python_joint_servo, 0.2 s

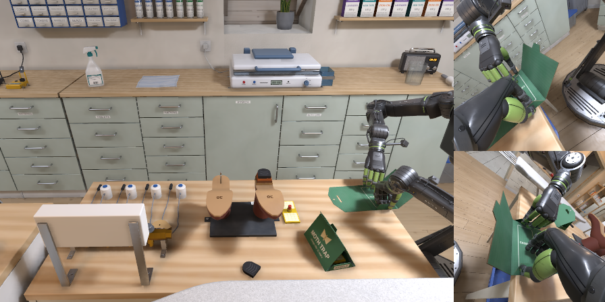R joints 58 49 -74 123 67 -48 0, 380 -48 23, 6 13 -99, 33 93 14, 34, tips 16 21 124, 21 71 126, 4 71 125, -12 71 122, -28 73 110. L joints 58 41 -67 107 95 -72 -39, 375 75 18, -10 1 -99, 13 99 0, 0, tips 14 -39 124, 17 -51 125, 4 -50 124, -12 -47 121, -27 -49 109. Torso joints 349. Base. Camera 1008 1003 789, -2 -87 -49, -100 2 0
right.servo_j([1.007, 0.851, -1.291, 2.144, 1.168, -0.846, 0.000])
right.gripper.move(0.034)
right.move_thumb(0.016, 0.021, 0.124)
right.move_index(0.021, 0.071, 0.126)
right.move_middle(0.004, 0.071, 0.125)
right.move_ring(-0.012, 0.071, 0.122)
right.move_little(-0.028, 0.073, 0.110)
left.servo_j([1.012, 0.720, -1.161, 1.862, 1.660, -1.253, -0.684])
left.gripper.move(0.000)
left.move_thumb(0.014, -0.039, 0.124)
left.move_index(0.017, -0.051, 0.125)
left.move_middle(0.004, -0.050, 0.124)
left.move_ring(-0.012, -0.047, 0.121)
left.move_little(-0.027, -0.049, 0.109)
torso.move(0.349)
base.move(0.000, 0.000, 0.000)

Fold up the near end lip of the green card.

right.servo_j([0.999, 0.849, -1.296, 2.138, 1.165, -0.838, -0.007])
right.gripper.move(0.019)
right.move_thumb(0.016, 0.029, 0.123)
right.move_index(0.021, 0.067, 0.125)
right.move_middle(0.004, 0.068, 0.125)
right.move_ring(-0.012, 0.068, 0.122)
right.move_little(-0.028, 0.071, 0.110)
left.servo_j([1.012, 0.719, -1.161, 1.861, 1.662, -1.252, -0.685])
left.move_thumb(0.017, -0.060, 0.116)
left.move_index(0.020, -0.035, 0.118)
left.move_middle(0.004, -0.048, 0.123)
left.move_ring(-0.012, -0.046, 0.120)
left.move_little(-0.028, -0.049, 0.109)
